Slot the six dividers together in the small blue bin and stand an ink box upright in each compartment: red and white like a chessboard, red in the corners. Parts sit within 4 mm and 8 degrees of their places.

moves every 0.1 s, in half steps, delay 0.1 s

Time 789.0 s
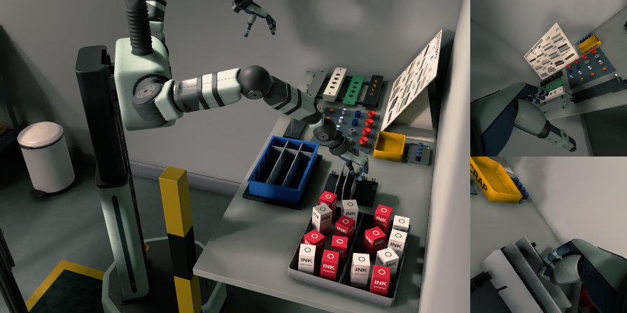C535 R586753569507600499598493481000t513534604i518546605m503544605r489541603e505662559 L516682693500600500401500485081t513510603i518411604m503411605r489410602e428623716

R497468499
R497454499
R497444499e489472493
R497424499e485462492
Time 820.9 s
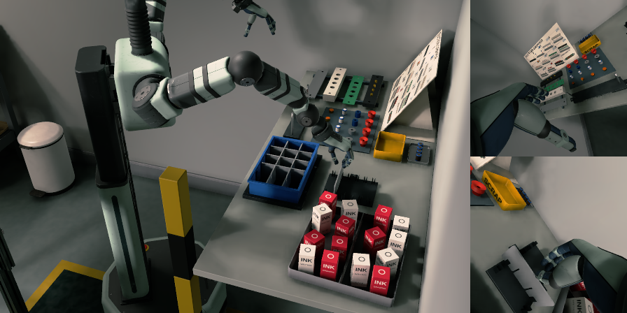C535 R573743574507600499598493481010t513528604i518550605m503551605r490551602e499650555 L516682693500600500401500485081t513510603i518411604m503411605r489410602e428623716

R500532500
R498530501
R496528501
R497524499
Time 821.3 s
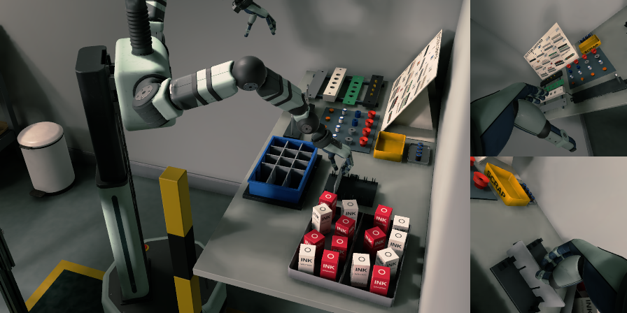C535 R574751575507600499598493481010t513528604i518550605m503551605r490551602e501654556 L516682693499600500401499485081t513510603i518411604m503411605r489410602e428623716

R497514499
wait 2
Rt500502500i500498500m500498500r500499500
Rt500505500i500495500m500495500r500496500
Ri500495500m500494500
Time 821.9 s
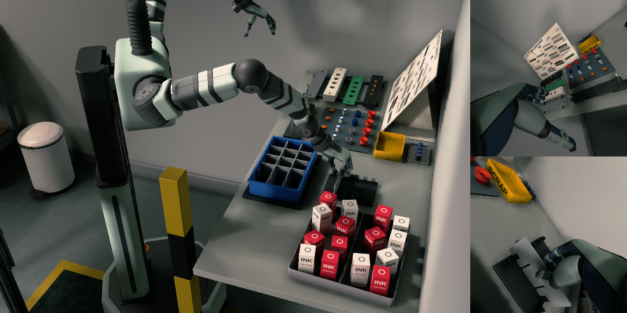C535 R574753574507600499598493481010t513528604i518550605m503551605r490551602e502656557 L516682693500600500401500485081t513510603i518411604m503411605r489410602e428623716

Rt500505500i500494500m500494500r500496500
Rt500505500i500495500m500495500r500496500
Rt500504499i500497499m500499499r500493500
Rt501510496i499494497m500499498
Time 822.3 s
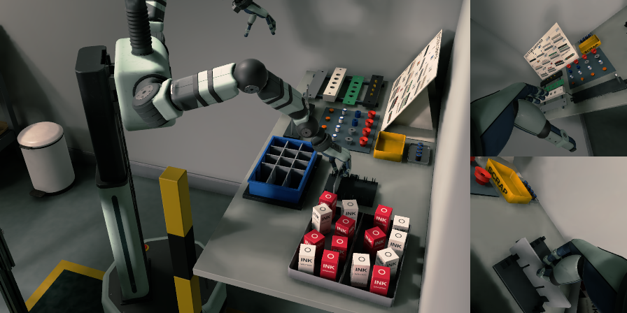C535 R574753574507600499598493481000t513532605i518546606m503544606r489546602e502656557 L516682693500600500401500485081t513510603i518411604m503411605r489410602e428623716

Rt502516493i499490495m501497497
Rt502517492i499491495
Rt502519493i500490496m500495499r500498500
R498496501i499489495r501498499
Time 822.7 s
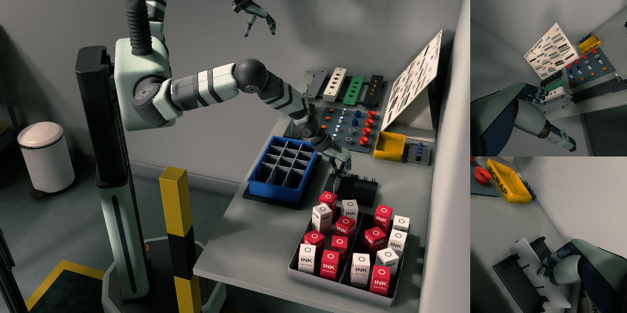C535 R574753574507600499598493481000t513533604i517544606m504543604r489541602e502656557 L516682693500600500401500485081t513510603i518411604m503411605r489410602e428623716

R498484501t501518493r501497499
R498468501r501496498
R497456499e490480489
R497446499
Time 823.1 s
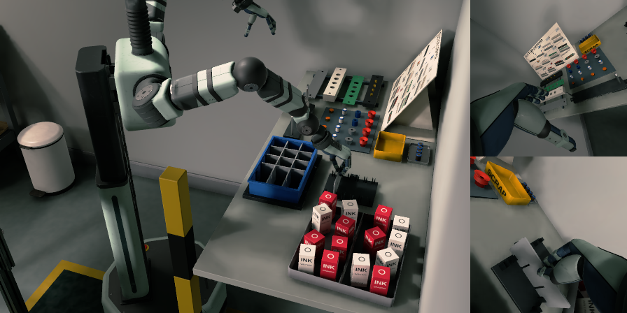C535 R574750575507600499598493481000t513534605i516545606m503543605r490541602e501654557 L516682693499600500401500485081t513510603i518411604m503411605r489410602e428623716

R497424497i501488495r500498499
R495410497500498500500
R483420499500488500500
R470442497500476500500
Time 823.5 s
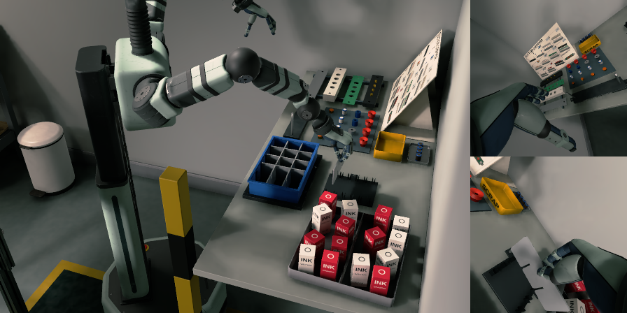C535 R574738574507600499598493481000t513534605i517545606m503542605r490539602e497646554 L516682693499600500401500485081t513510603i518411604m503411605r489410602e428623716

R461470496503468501500
R458490494503462501500
R456500493503460501500
R456500495503462501500t499517493m501495497
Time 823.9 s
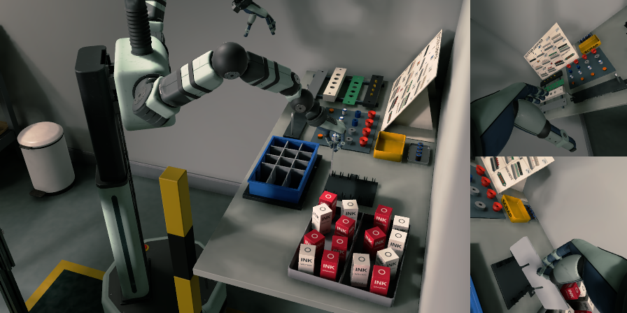C535 R566728574507600502600493503000t514534605i518545606m503542605r489540602e489639544 L516682693500600500401500485081t513510603i518411604m503411605r489410602e428623716

R457500497503462503500
R455500498503462503500
R455498496503462501500
R455498496504462501500
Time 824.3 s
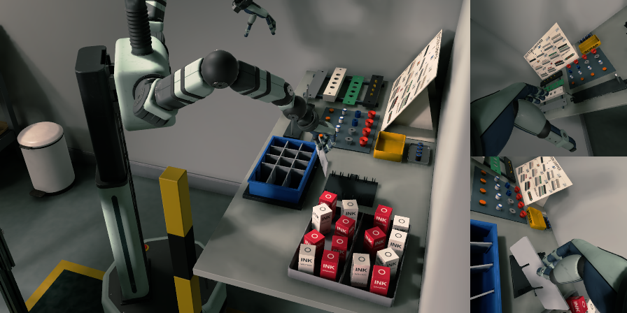C535 R558728574504600505596495528000t514534605i518545606m503542605r489540602e483640533 L516682693500600500401500485081t513510603i518411604m503411605r489410602e429623716

R456500495504462501500
R456500495503462501500
R457500497503462501500
R455498498503462501500
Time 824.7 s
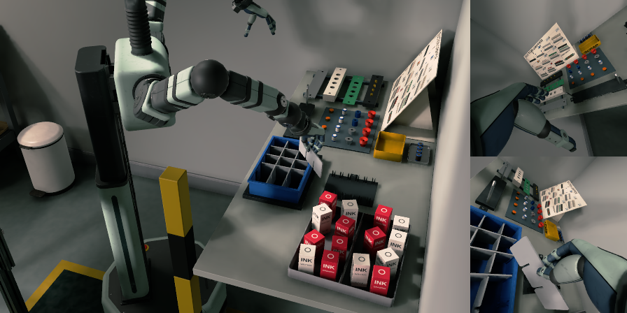C535 R548728573502600509582494557000t514534605i518545606m503542605r489540602e477641524 L516682693500600500401500485081t513510603i518411604m503411605r489410602e429623716

R455498498503462501500
R455500498503460503500
R457500497503462503500e491510486
R457500497503462501500e492508488
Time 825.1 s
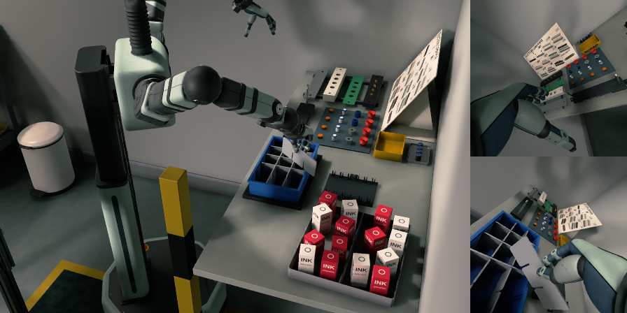C535 R540728573499599511565493576000t514534605i518545606m503542605r489540602e473643520 L516682693500600500401500485081t513510603i518411604m503411605r489410602e429623716

R455500498501462502500e496504493
R455500498503462501500e499500498
R457502497503462501500e503500501
R461508498503466501500t498517493
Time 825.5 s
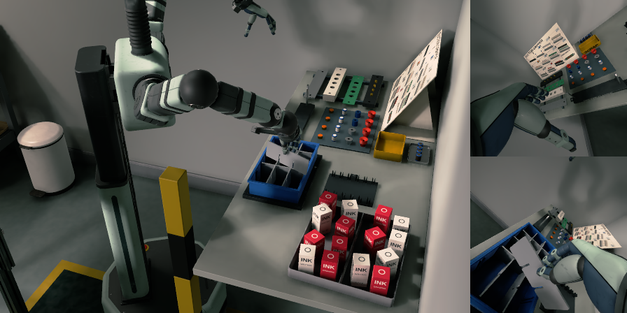C535 R529729572494599512538492592000t514534605i518545606m503542605r489540602e471644518 L516682693500600500401500485081t513510603i518411604m503411605r489410602e429622716

R475524500501478502500
R487536500501490502500
R494526502
R498508501
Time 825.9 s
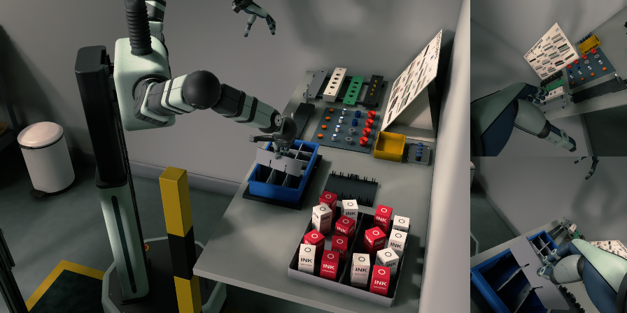C535 R524734572491599511521491597000t513533605i518545606m503542605r489540602e473645518 L516682693500600500401500485081t513510603i518411604m503411605r489410602e429622716

hold
hold
R496498501
R497502503497494497500
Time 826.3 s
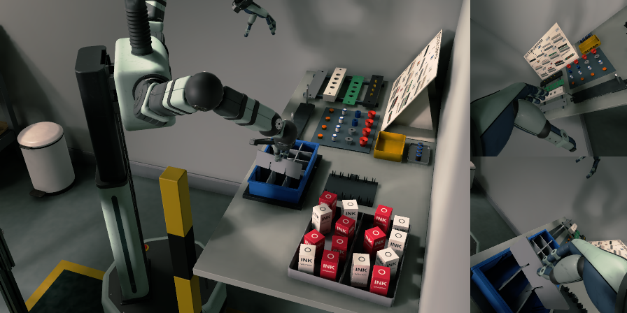C535 R524735572491599511521491597000t513533605i518545606m503542605r489540602e474646518 L516682693500600500401500485081t513510603i518411604m503411605r489410602e429622716

R499506504496488495500
R499508504
R499508503
R498510501
